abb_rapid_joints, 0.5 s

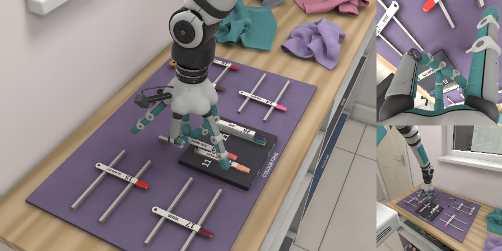R joints -5 45 106 12 28 89, 568 73 75, 1 10 -100, -8 -99 -10, 11, tips 0 -14 133, 104 -34 137, 7 10 132, -9 11 132, -98 -32 140. Torso joints 753. Base. Camera 301 686 713, 30 -68 -67, -92 -40 1
MoveAbsJ [-5.3,45.1,106.1,12.1,28.2,89.3], vmax, fine, tool0;
g_MoveTo 11.0;
Set_thumb [0.0,-13.6,132.7];
Set_index [103.9,-33.7,137.1];
Set_middle [7.0,10.5,132.0];
Set_ring [-8.7,11.4,131.5];
Set_little [-98.5,-32.2,140.5];
Set_torso [753.0];
Set_base [0.0,0.0,0.0];

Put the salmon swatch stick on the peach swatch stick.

MoveAbsJ [-2.1,44.1,110.7,15.6,25.2,82.6], vmax, fine, tool0;
g_MoveTo 7.3;
Set_thumb [0.0,-10.9,130.1];
Set_index [104.6,-33.9,136.4];
Set_middle [8.0,9.5,132.0];
Set_ring [-8.5,8.8,129.9];
Set_little [-97.7,-31.2,141.2];
